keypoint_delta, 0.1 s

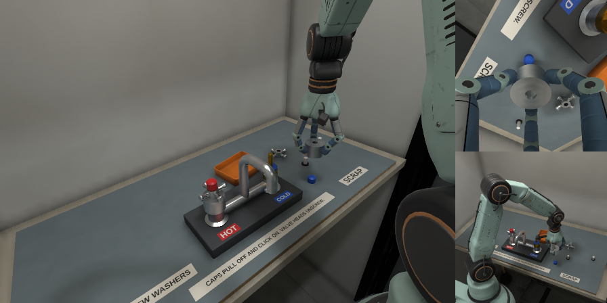R 202 326 543, -1 100 -1, -72 0 70, 42, tips 0 -29 146, 24 14 146, -26 15 146. Base. Camera 456, -4 51 86, 100 8 0

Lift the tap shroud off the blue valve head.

R540527515471500501530500504t500521491i475485486m527484486
